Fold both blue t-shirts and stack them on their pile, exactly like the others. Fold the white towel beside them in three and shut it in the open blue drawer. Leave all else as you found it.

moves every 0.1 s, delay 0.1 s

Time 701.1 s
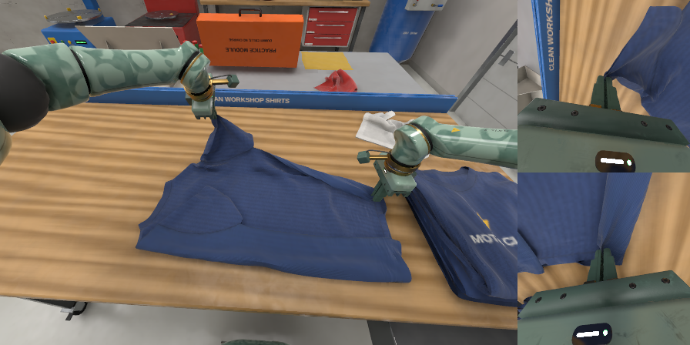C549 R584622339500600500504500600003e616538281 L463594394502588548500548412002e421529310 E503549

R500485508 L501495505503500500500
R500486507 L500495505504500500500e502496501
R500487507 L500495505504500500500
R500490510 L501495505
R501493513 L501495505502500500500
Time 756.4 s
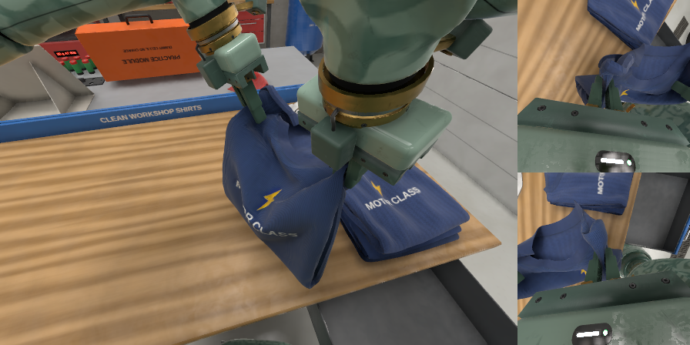C549 R529549296523595519562500422008e587502292 L499553331539592498555476420008e413517305 E503549

R524473497501489498500 L510473486501489498500
R524473497501489498500 L510473486502490498500
R525476498500489498500 L511476487501490498500
R529485502500488499500 L516484487500489498500
R532494506501488500500 L522493487499488497500
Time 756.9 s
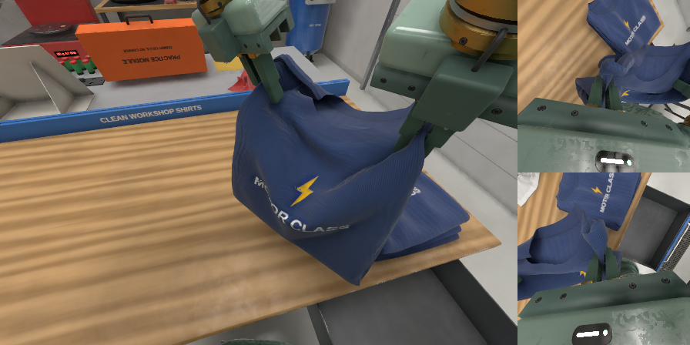C549 R543536295522594525577499436008e601494278 L505539324541591509569475432008e414509303 E503549

R534498508501487500500 L526498488499488497500
R534498508501487499500 L526499488499489497500
R533498507501487499500 L525498487500489496500
R533498507501487500500 L524498487500488496500
R533499507501487500500 L524498487499488496500
